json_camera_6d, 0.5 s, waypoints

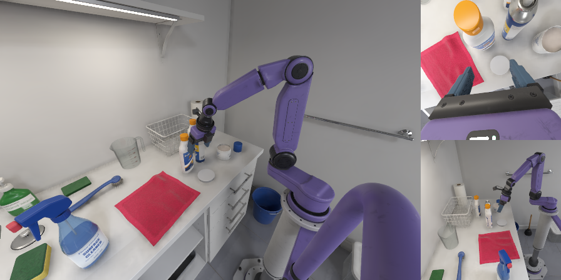R -52 32 650, -23 67 71, 76 -33 55, 80. Camera 547, 0 -86 -51
{"arm": {"position": [-0.052, 0.032, 0.650], "rotation": [-0.605, -0.666, 0.437, 0.764, -0.330, 0.555], "gripper": 0.080}}

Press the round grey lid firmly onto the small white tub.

{"arm": {"position": [-0.022, 0.140, 0.730], "rotation": [-0.536, -0.682, 0.497, 0.823, -0.291, 0.488], "gripper": 0.094}}
